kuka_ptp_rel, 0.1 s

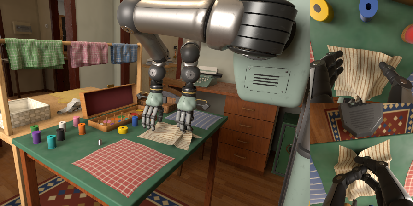R joints 100 13 -115 130 -67 -6 117, 325 -47 52, -1 0 -100, 7 100 0, 0, tips 0 4 139, 23 -7 140, 0 16 149, -23 -6 140. L joints 99 0 -116 90 -65 9 -87, 479 -42 42, -1 2 -100, 5 -100 -2, 89, tips 0 54 145, 23 -52 147, 0 -53 147, -23 -53 147. Torso joints 711. Base. Camera 18 729 389, 50 -82 -27, -85 -53 4

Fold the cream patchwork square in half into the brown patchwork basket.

L: PTP_REL {A1 -0.14, A2 -1.13, A3 0.19, A4 -1.00, A5 -0.17, A6 0.29, A7 0.23}
L: GRIP(76.1)
L: SET_thumb({thumb_x 0.0, thumb_y -1.6, thumb_z 0.0})
L: SET_index({index_x 0.0, index_y 2.7, index_z -0.1})
L: SET_middle({middle_x 0.0, middle_y 3.8, middle_z -0.1})
L: SET_ring({ring_x 0.0, ring_y 3.7, ring_z -0.1})
